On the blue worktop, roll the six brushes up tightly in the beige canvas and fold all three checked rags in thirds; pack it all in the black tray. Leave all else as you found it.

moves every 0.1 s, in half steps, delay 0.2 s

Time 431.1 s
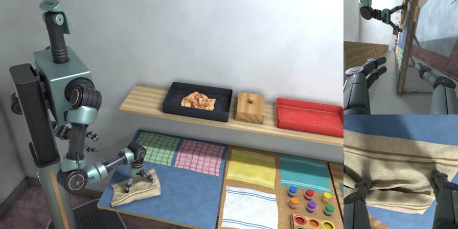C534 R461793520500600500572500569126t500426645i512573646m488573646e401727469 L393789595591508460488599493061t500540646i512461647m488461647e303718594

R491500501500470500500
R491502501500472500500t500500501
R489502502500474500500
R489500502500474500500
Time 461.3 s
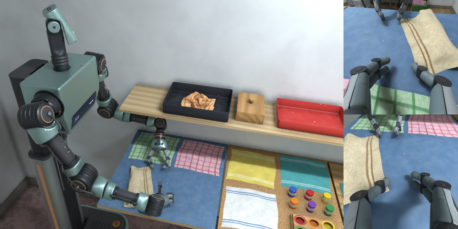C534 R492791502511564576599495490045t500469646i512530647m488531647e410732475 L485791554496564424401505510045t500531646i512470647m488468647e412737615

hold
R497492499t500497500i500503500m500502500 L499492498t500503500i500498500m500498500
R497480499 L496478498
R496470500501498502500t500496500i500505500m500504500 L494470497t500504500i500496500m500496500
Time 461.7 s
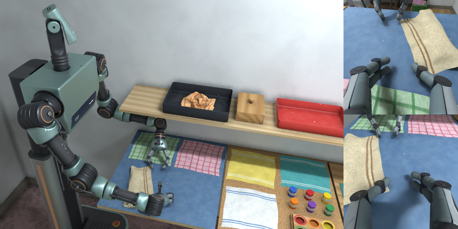C534 R492790502511564576599495490045t500468646i512531647m488531647e410732474 L485790554496564424401505510046t500532646i512469647m488469647e411737615

R493470500t500497500i500503500 L493470495501498502500t500503500
R493474500t500496500i500504500m500504500 L491476492t500504500i500495500m500496500
R493480500499498503500 L490480490
R487486501t500496500i500504500m500504500 L488486486499498503500t500504500i500496500m500496500
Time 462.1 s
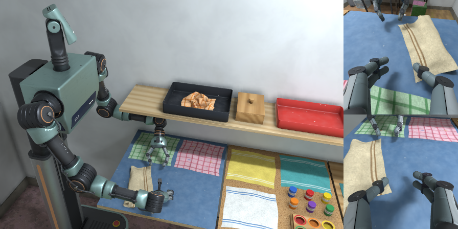C534 R491785502510564576599496491053t500464646i512535647m488535647e409733475 L484785553496565424400504509053t500536646i512466646m488465647e410737616

R478490501 L481490483i500497500
R464492502501498502500t500496500i500504500m500504500 L470492476501498502500t500504500i500496500m500496500
R452492505499496503500 L460494470
R440494507t500496500i500504500m500504500 L451494464501496502500t500504500i500496500m500496500
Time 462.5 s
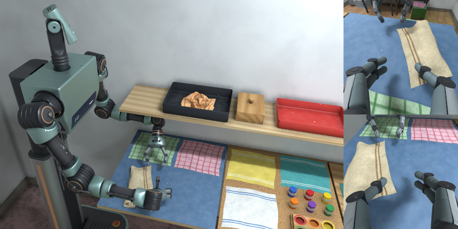C534 R486783502508564576600497492061t500460646i512538646m488538647e405735476 L480783549496565424400502508061t500540646i512462646m488462647e406738613

R431494508498498501500 L445494460501496502500
R426494508497496502500t500497500i500504500m500504500 L444494459503498501500t500503500i500497500m500496500
R424496509497496502500 L445494460504498502500
R430498511t500497500i500503500m500503500 L447496464504498502500t500503500i500497500m500497500
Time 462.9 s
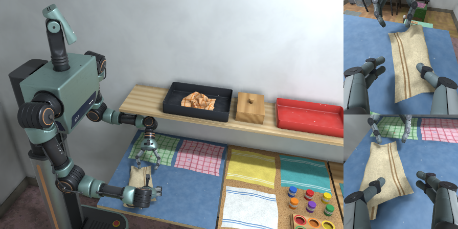C534 R472781504505566575600499495068t500457646i512542647m488542647e392738479 L469782541497566425400502505068t500543646i512458646m488458647e394739605

R436498509499498503500 L450498469503498501500
R445496509497496502500t500497500i500502500m500502500 L455498475503498501500t500503500i500497500m500498500
R457498506 L465498483m500498500
R471500505498498501500i500502500m500502500 L477500492503500501500i500498500m500498500
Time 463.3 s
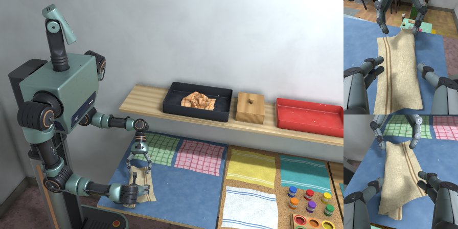C534 R458781506503568574600500496074t500454646i512545647m488545647e380740482 L459781534498568426400500503074t500546646i512455647m488455647e383737594

R481504504498500501500 L484504500
R489508504498500501500t500499500 L489506502503500501500t500501500
R493510504497500499500i500501500 L492510502i500499500m500499500
R494510501 L494510501
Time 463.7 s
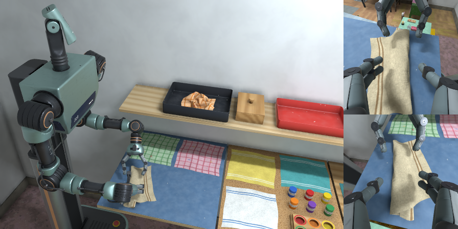C534 R454782506502569573600500497076t500453646i512546647m488546647e375740483 L455782533498569428400500503076t500547646i512454647m488454647e379735591

R496504500
hold
hold
R500514500503500498500t500501500i500499500 L501514502495500496500t500499500i500501500m500501500
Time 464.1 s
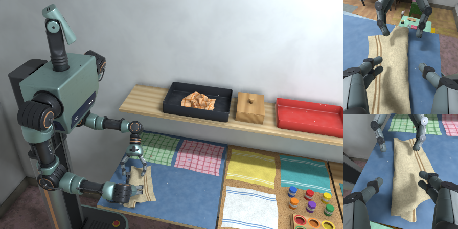C534 R453784506502569572600500497077t500452646i512547647m488546647e375740484 L454784533497569428400500503077t500548646i512453647m488453647e378735591

R500530500508500493500 L501530502489500493500
R500534500509500492500 L499534503489500493500
R500526500508500493500 L499526503490500494500
R500514500 L500516500
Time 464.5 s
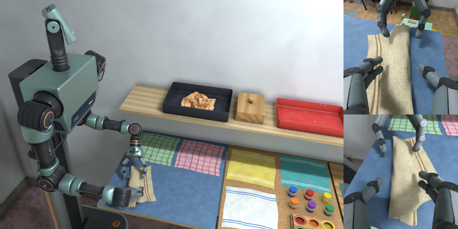C534 R453789507505566575600497497076t500453646i512546647m488546647e374740481 L455789533500565424400504503076t500547646i512454647m488454647e379735595

hold
hold
Rt500503500i500496500m500496500 Lt500497500i500504500m500504500
Rt500504500i500495500 Lt500496500i500505500m500505500
Ri500495500m500496500 Lt500496500i500505500m500505500
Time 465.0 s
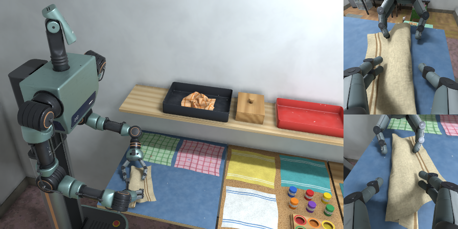C534 R454791506506564576600495497075t500453646i512545647m488546647e374740481 L455791533501563422400505503075t500547646i512455647m488455647e379736596

Rt500504500i500495500m500495500 Lt500496500i500505500m500505500
Rt500504500i500496500m500495500 Lt500495500i500504500m500504500
Rt500501500i500499500m500499500 Lt500498500i500502500m500502500
Rt500505500i500496500m500496500 Lt500494500i500505500m500505500
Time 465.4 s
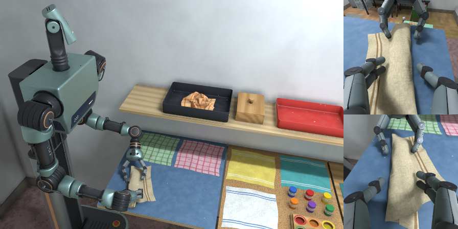C534 R454791506506565576600495497065t500458646i512539647m488540647e374740481 L455791533501563422400505503064t500542646i512460647m488460647e379735596

Rt500501500i500499500m500499500 Lt500498500i500501500m500501500
Rt500505500i500496500m500496500 Lt500495500i500504500m500504500
Rt500505500i500495500m500495500 Lt500495500i500505500m500505500
Lt500495500
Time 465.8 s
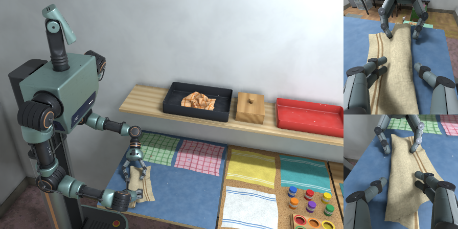C534 R454791506506565576600495497060t500461646i512537647m488538647e374740481 L455791533501563422400505503058t500538646i512463647m488463647e379735596

Rt500505500i500495500m500495500 Lt500495500i500505500m500505500
Rt500505500i500495500m500495500 Lt500495500i500505500m500505500
Rt500505500i500495500m500494500 Lt500495500i500505500m500505500
Rt500506500i500495500m500494500 Lt500495500i500505500m500505500
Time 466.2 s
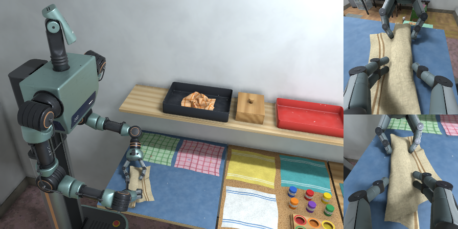C534 R454791506506565576600495497048t500467646i512532647m488533647e374740481 L455791533501563422400505503046t500532646i512469647m488468647e379735596

Rt500506500i500495500m500494500 Lt500495500i500505500m500505500
Rt500506500i500495500m500494500 Lt500495500i500505500m500505500
Rt500506500i500495500m500494500 Lt500494500i500505500m500506500
Rt500506500i500495500m500493500 Lt500494500i500505500
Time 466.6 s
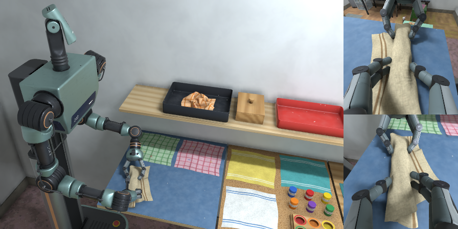C534 R454791506506564576600495497036t500474646i512526647m488527647e374740481 L455791533501563422400505503036t500527646i512474647m488472647e379735596

Rt500506499i500495500m500493499 Lt500494499i500505500m500507499
Rt500507499i500494500m500493499 Lt500498499i500505500m500503499
Rt500502499m500492499 Li500506500m500503499
Ri500493499m500497499 Li500506499
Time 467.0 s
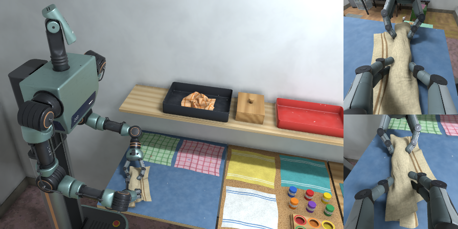C534 R454791506506564576600495497030t500476646i512523647m488524648e374740481 L455791533501563422400505503032t500525646i512478647m488473648e379735596

Rt500505498i500496498m500495498 Lt500498499i500507499m500502499
Rt500510497i500494498m500493497 Li500507499
Rt500512496i500493497m500491497 Lt500498499
Rt500511497i500493498 Li500503499
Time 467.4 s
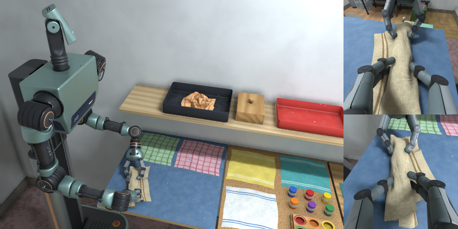C534 R454791506506564576600495497030t500476646i512522647m488523647e374740481 L455791533501563422400505503032t500526646i512481647m488474647e379735596

Rt500508498i500496499m500493498 Lt500494498i500505498m500504499
Rt500506499i500498500m500495499 Lt500490497i500507497m500507498
hold
hold
hold
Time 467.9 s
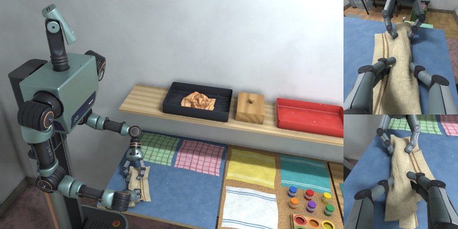C534 R454791507506564576600495497028t500477646i512521646m488523647e374740481 L455791533501563422400505503031t500526645i512481647m488474647e379735596

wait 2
R500492500501500497500 L498490501499500498500
R500482500t500507498i500497499m500494498 L499482503500500496500
R500478500500500496500t500505498 L501478502500500496500
R500476500499500494500t500504499 L500476500500500496500t500496499i500504499m500504499
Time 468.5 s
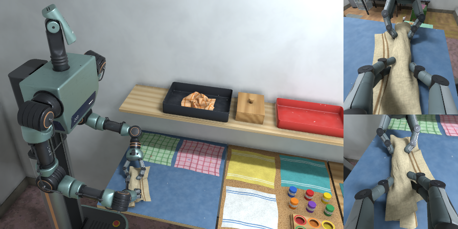C534 R454790506506564576600494497028t500477646i512520647m488524648e374740481 L455789533501563422400506503029t500524645i512482647m488475646e378735596

R502472499500500493500 L502472499500500493500
R504468500501500490500t500501500 L503470498499502491500t500501501
R504464500500502488500t500502500i500498500m500498500 L508464498499502487500t500500501
R504464500499504487500t500501501i500499501m500499501 L509462499499502487500t500499500i500501500m500501500
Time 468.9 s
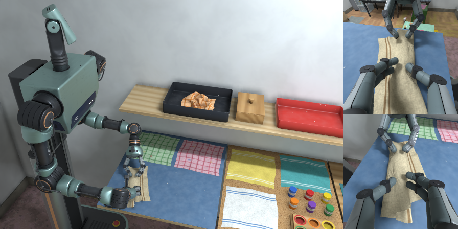C534 R454784506509564576599490497019t500482645i512518646m488518646e372740480 L456784533504563422401510503019t500519644i512487645m488479645e377735595

R506462499498504485500t500503501i500497501m500497501 L511460498498504485500t500498501i500502501m500502501
R507462500500504484500t500503501i500497501m500497501 L512464500498504485500t500498501
R510466501500504484500t500504500i500495500m500495500 L513466499498504485500t500498501i500503501m500503501
R509476499500504488500t500505500i500495500m500495500 L512476500499504487500t500496500i500504500m500504500
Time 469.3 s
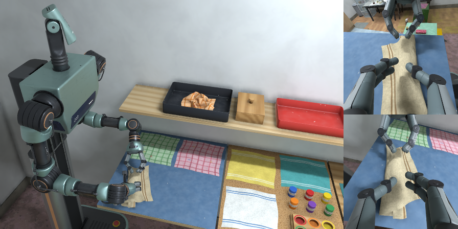C534 R456776506518563575598479495015t500484645i512517647m488516647e368739481 L458776533509562422402521506018t500518645i512488646m488480646e376734594

R504486500t500505500i500495500m500495500 L507488500t500496500i500505500m500504500
Rt500505500i500495500m500495500 Lt500496500i500505500m500505500
Rt500505500i500495500m500495500 L500498500t500496500i500505500m500504500
Rt500505500i500495500m500495500 Lt500496500i500503500m500504500
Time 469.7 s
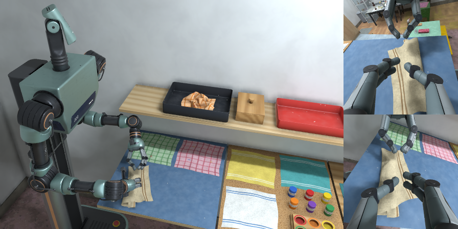C534 R458772506524562575596473492004t500490646i512511647m488511647e367739480 L460772533511561421404528508010t500514645i512492646m488483646e376734594

Rt500501500i500499500m500499500 Lt500496500m500505500
Rt500502499i500498499m500498499 Lt500504500i500491500m500499500
R498502501t500499499i500501499m500501499 L496502500i500489500
R496504500499500503500t500498500m500501500 L494504501501500502500t500503500i500493500m500499500
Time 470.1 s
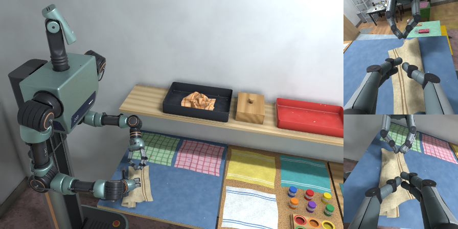C534 R458772506524562575596473492000t500494646i512507647m488507647e367739480 L461772533511561421404528508001t500510645i512495646m488488646e376734594

R494506501t500488500i500511500m500511500 L494506501502498503500t500506500i500492500m500495500
R494506501498498504500t500495501i500504501m500504501 L494508501500498504500t500504500i500496500m500496500
R494508501498498504500t500489500i500510500m500510500 L492508502500500504500t500507500i500492500m500493500
R497508502500500504500t500496500i500503500m500503500 L492508502502500503500t500503500i500496500m500496500
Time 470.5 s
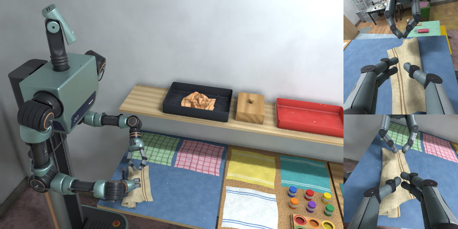C534 R457773506523562575596474493006t500488645i512511646m488511646e367739481 L460773533511561422404526507014t500516645i512485646m488485646e375734594

R495510503500500504500t500489500i500511500m500511500 L493510500502498503500t500507500i500493500m500493500
R494510501499498505500t500497500i500503500m500503500 L491510501500498504500t500504500i500496500m500496500
R493510500499498505500t500490500i500510500m500510500 L491510501500498504500t500507500i500493500m500493500
R494510501499498505500t500497500i500503500m500503500 L491512501501498506500t500503500i500496500m500497500
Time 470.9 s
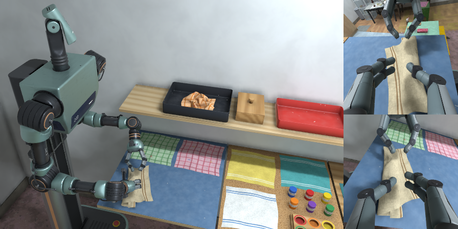C534 R456776506520564575597477493022t500480645i512519646m488519647e368739482 L458776533510562422403523506027t500523645i512479646m488479646e375734594

R492512502498500504500t500490500i500510500m500510500 L491512501501498506500t500507500i500493500m500493500
R494510501498500504500t500497500i500503500m500503500 L492510502t500503500i500497500m500496500
R494510501499498505500t500491500i500509500m500510500 L492508502500500504500t500508500i500493500m500492500
R494508501499498505500t500497500i500503500m500503500 L491508501501498506500t500503500i500497500m500497500
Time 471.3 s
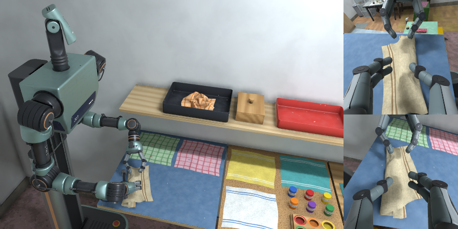C534 R455778506517565574598481495037t500472646i512526646m488526647e368739482 L457778533508563423402519505039t500529645i512472647m488473647e374734594

R495508503t500491500i500509500m500509500 L493508500t500508500i500492500m500492500
R495508503499500503500t500497500i500503500m500503500 L493508500502500503500t500503500i500496500m500497500
R494508501500500504500t500492500i500509500m500509500 L494508501502500503500t500508500i500492500m500492500
R494508501499498505500t500498500i500503500m500503500 L494506501500498504500t500503500i500497500m500497500
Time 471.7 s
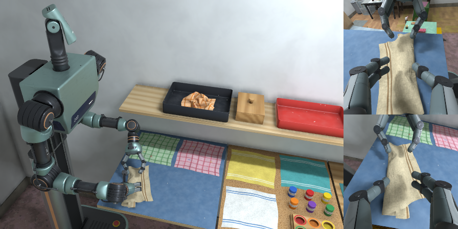C534 R454781507514566574599484496051t500465646i512533646m488533647e369739483 L455781533507564423401516504052t500535645i512466647m488466647e374733593

R496506500t500492500i500509500m500509500 L494506501t500508500i500492500m500492500
R497506502499500503500t500497500i500503500m500503500 L496506500501500502500t500503500i500497500m500497500
R496506500499500503500t500491500i500509500m500508500 L496506500501500502500t500508500i500492500m500492500
R496504500t500497500i500503500m500503500 L496504500501498502500t500503500i500497500m500497500
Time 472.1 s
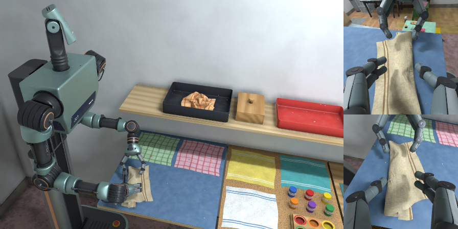C534 R453782507511567573599487497064t500459646i512540647m488540647e370739483 L454782533506564424401513504065t500542645i512460647m488460647e374733593

R496504500498500501500t500492500i500508500m500508500 L494504501501498502500t500508500i500492500m500492500
R496506500499500503500t500497500i500503500m500504500 L496504500499500503500t500503500i500497500m500497500
R497514502t500493500i500507500m500507500 L497514502t500507500i500493500m500493500
R498524501 L499524503t500504500
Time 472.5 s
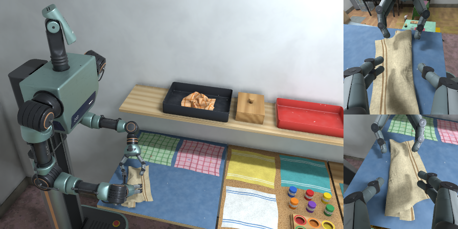C534 R452784507510568573599489497077t500452646i512546647m488546647e370739483 L453784533505565424401512503077t500548645i512454647m488454647e374733593

R498528501 L500528500
R500526500 L500526500
R500522500 L498524501
R498518501 L498518501
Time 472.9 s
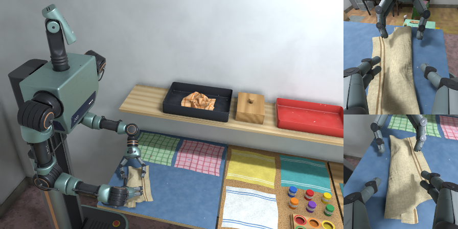C534 R452789507509568573599490497087t500447646i512551647m488551647e370739483 L453789533504565424401511503087t500553645i512449647m488449647e375734594

L498510501
hold
R499502498 L498502501502500499500
Lt500501500
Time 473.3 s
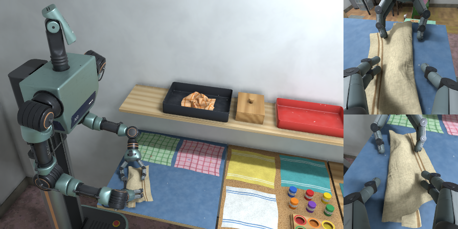C534 R452792507509568573599490497087t500447646i512551647m488551647e371739483 L453792533504564424401511503087t500553645i512449647m488449647e376734595

hold
Rt500504500i500497500m500497500 Lt500497500i500503500m500503500
R498502501t500506500m500498500 L498504501t500494500i500502500
R500504500t500512500i500493500m500494500 Lt500489500i500506500m500506500
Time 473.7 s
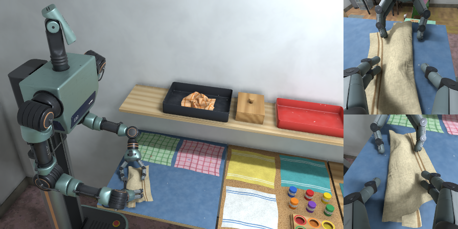C534 R452792507509567573599490497087t500447646i512551647m488551647e371740483 L453792533504565424401510503087t500553645i512449647m488449647e376734594

R500504500498500497500t500517499i500491500m500491500 Lt500484500i500509500m500509500
Rt500517499i500490500m500490500 Lt500484500i500510500m500510500
R503502501500500496500t500515499i500491500m500490500 L503504501501500495500t500485499i500510500m500510500
R503502501500500496500t500514498i500488499m500488499 Lt500486498i500511499m500511499
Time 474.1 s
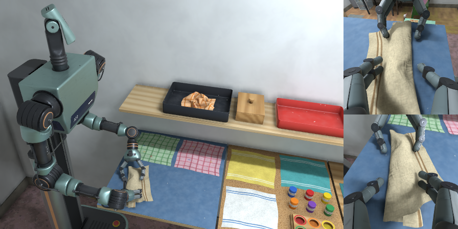C534 R452792507509568573599490497065t500460645i512542647m488543647e371740483 L453792533504565424401510503066t500541645i512457647m488457647e376734595

R500502500500500496500t500506499i500493499m500492499 Lt500487498i500511499m500512499
Rt500500501i500497500m500495500 L497502499500500496500t500494499i500507499m500508499
R496500500499500498500t500496501i500501500m500498500 Lt500503501i500500501m500504500
R496500500499500498500i500500501m500497500 L496502500501500497500t500504502i500499501
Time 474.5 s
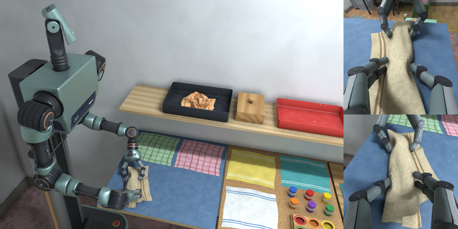C534 R453793507511567573599487497047t500471644i512533646m488537646e370739483 L454792533506565424401513503043t500527644i512469646m488464646e375734594

R496502500499500498500t500496501m500497500 Lt500504502
R497502502501500497500t500499501i500497500m500497500 L496502500501500497500i500503500m500503500
R496502500500500496500i500496500m500495500 Lt500499501m500502500
R496502500500500496500t500501501i500498500m500498500 L496504500500500496500t500494499i500507499m500507499
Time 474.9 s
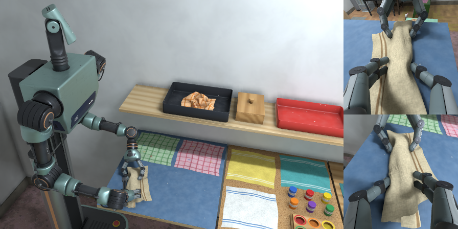C534 R452792507512567573599485497047t500470644i512533647m488535647e369739483 L453792533507565424401515503044t500528645i512468647m488466646e374734594

R498502501500500496500t500508499i500494499m500493499 Lt500488497i500511498m500512498
R498504501500500496500t500514497i500489498m500487498 L498504501501500495500t500485496i500512497m500515497
R498504501499500494500t500516496i500488497m500485497 L500504500501500495500t500485496i500509498
R500504500499500494500t500516496i500490498m500484497 L500504500500500493500t500485496i500506498m500517497
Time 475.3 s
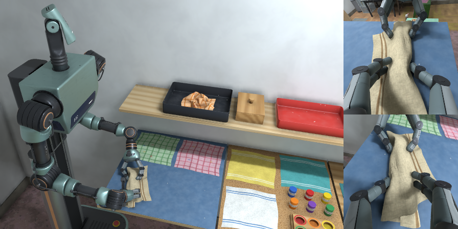C534 R452792507514567573598483497041t500472645i512527646m488534647e368739483 L453792533509564424402518503036t500525644i512478645m488465646e373733594

R503504501499500494500t500515496m500483497 L500504500500500493500i500504499
R503504501499500494500t500515496 L502504499500500493500
R500504500499500494500i500497500m500482497 L502504499501500495500t500486496m500518497
R500504500499500494500t500515496 L500504500501500495500
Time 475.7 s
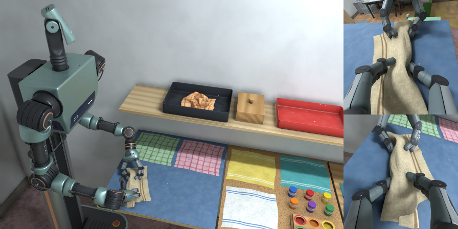C534 R452792507517566573598478497034t500475644i512518644m488535647e367739483 L453792533512564424403523503033t500524644i512482644m488465647e372732594

Ri500497499m500481496 Lt500487496i500504500m500518497
Rt500514495i500497499 Lt500487496
L500506500500500500500i500504499
Lt500487496m500519497
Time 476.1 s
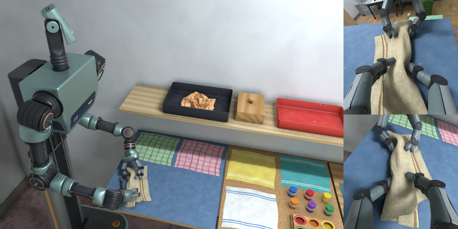C534 R452792507519566573597475497032t500477644i512517644m488535647e366739483 L453792533514563424403525503031t500522644i512482645m488465647e371732594

hold
Lt500487496
Rt500514496 Li500505499
Lm500520496
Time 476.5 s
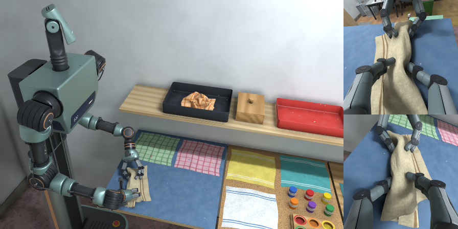C534 R452792507519566573597475497032t500477644i512517644m488534647e365739483 L453792533514563424403526503031t500521644i512481645m488465647e371732594

hold
Ri500497499m500481496 L498506501
hold
Lt500487495
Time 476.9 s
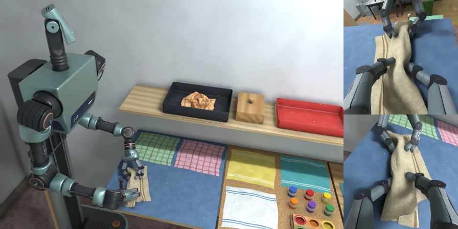C534 R452792507519566573597475497031t500478644i512517644m488534647e365739483 L453792533514563424403526503030t500521644i512482645m488465647e371732594

hold
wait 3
R500506500500502504500 L500506500501500506500
R500506500501502509500 L500506500502500511500
R501506502499500514500 L501508502502500515500
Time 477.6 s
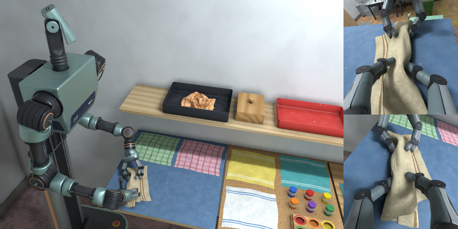C534 R452792507519566573597476497031t500478644i512517644m488534647e366739483 L453792533514563424403525503030t500521644i512482645m488465647e371732594

R503508501500500516500 L501510502503500517500
R500508500500500516500i500496499 L498510501502500515500
R498508501499500514500 L498510501501500513500
R498508501 L497510502502500511500
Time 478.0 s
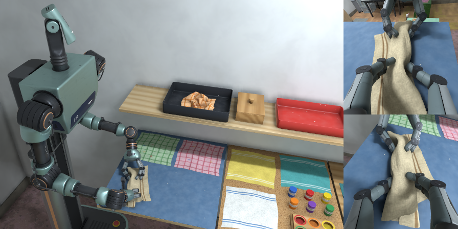C534 R452792507513567573599484497032t500478645i512518644m488535647e369739483 L454792533508564424401516503031t500521644i512481645m488465647e375734594

L496510500
Rm500480496
hold
Rt500513495
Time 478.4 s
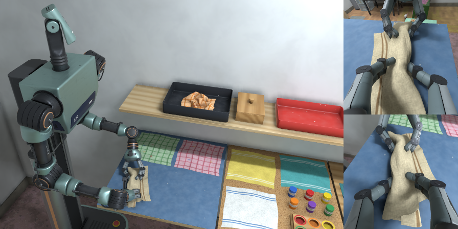C534 R452792507511567573599487497030t500479644i512517644m488534646e371739483 L454792533506565424401513503030t500521644i512482645m488465647e376734594

hold
hold
hold
hold
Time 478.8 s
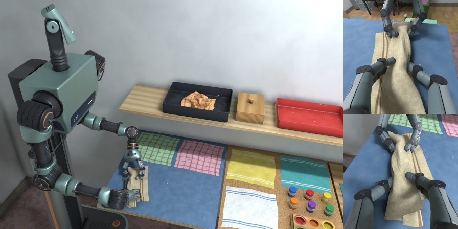C534 R452792507511567573599488497029t500479644i512517644m488533647e371739483 L454792533506565424401512503031t500521644i512482645m488465647e376734594

hold
hold
Rm500480496
hold
hold
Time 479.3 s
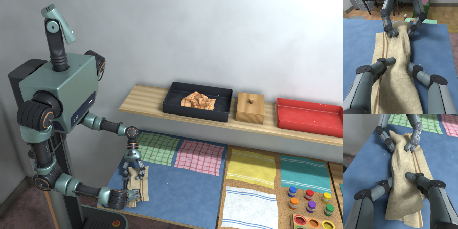C534 R452792507511567573599488497029t500479644i512517644m488533647e371739483 L454792533506565424401512503031t500521644i512481645m488465647e376734594

hold
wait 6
R497502499499500498500 L497504502502500499500
R497498499498500497500 L497498502501500497500
R497496499499500494500i500497500 L496496500501500495500
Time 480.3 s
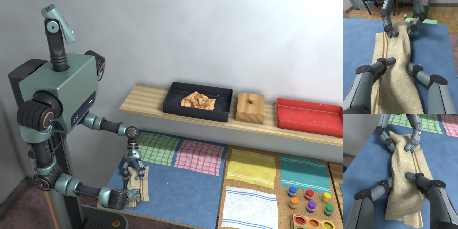C534 R452792507511567573599487497027t500480644i512516643m488532647e370739483 L454792533506565424401513503030t500521644i512482645m488465647e375734594

R497494499498502492500t500509497i500499501m500485497 L496494500500500493500
R497492499498502492500t500503500i500504503m500490498 L497494502500500493500t500491497i500502500
R500488500499500491500t500499501i500507503m500494499 L501490502499500491500t500496499i500498501m500511498
R500488500499500491500t500500501m500494499 L500488500501500490500t500497500
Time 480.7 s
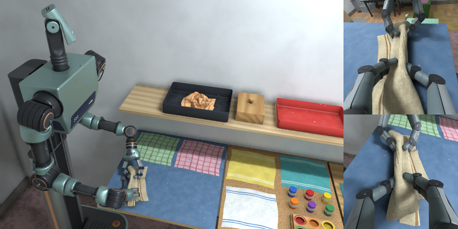C534 R452790507515567573598481497017t500484643i512512643m488526646e367739483 L453790533509564424402518503017t500514642i512487643m488474646e373733594

R498488501499500491500t500501500i500502501m500495499 L497488499501500490500t500497500i500498501m500507499
Rt500503499m500495499 Lt500498500
Ri500498500 Li500500501
Rt500503500i500498500m500497500 Lt500498500m500503500
